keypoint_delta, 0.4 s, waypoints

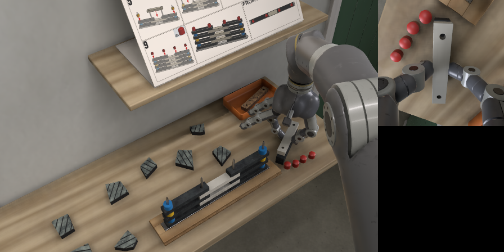R 230 789 716, -2 100 1, -88 -2 48, 16, tips 0 -21 176, 30 121 160, 0 18 178, -30 122 159. Base. Camera 847, -4 72 70, 100 6 0

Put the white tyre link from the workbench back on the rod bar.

R488425491486500506516501495t500530485i500487509m500457474r500487509 B500500500
